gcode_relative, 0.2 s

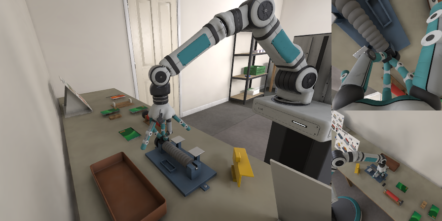R 672 -34 87, 0 0 -100, 34 -94 0, 11, tips 0 -13 146, 111 -36 131, 8 12 145, -7 12 146, -109 -36 132. Base. Camera 794 523 421, -23 -90 -36, -96 26 -6

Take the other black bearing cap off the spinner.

G91 G1 X0.2 Y-0.3 Z1.6 A0.0 B0.0 C0.0 S17.3
M100 (thumb) 0.0 6.6 -9.9
M100 (index) -2.7 1.5 1.8
M100 (middle) -4.5 -6.1 -7.7
M100 (ring) 4.5 -6.1 -7.8
M100 (little) 5.1 0.8 4.3
